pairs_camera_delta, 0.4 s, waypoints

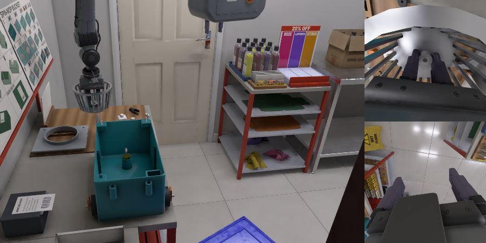R 200 -579 2025, -4 88 48, 86 -22 47, 94. L -379 -79 1364, -4 88 48, -98 6 -19, 28. Base. Camera 795, 4 -88 -48

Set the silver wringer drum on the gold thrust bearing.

R: position x=+0 y=+0 z=+0 | L: position x=+103 y=+37 z=-117 rotation rx=+0.0 ry=-0.5 rz=-0.3 grip=-13 | base forward=+0 left=+0 turn_left=+0.0
